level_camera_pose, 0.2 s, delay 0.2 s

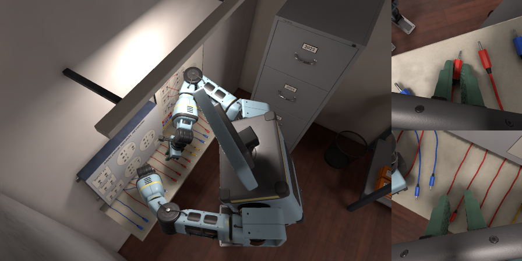R -138 1180 595, -44 90 -5, -11 0 99, 22. L -194 1330 397, 21 87 -44, -89 -1 -45, 12. Base. Camera 1346, 1 84 54, 100 -1 0
R466795399456590495489500599022 L452833349521587456411499455012 B500500500

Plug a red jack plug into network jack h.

R465795399 L451832349521587456411499455000
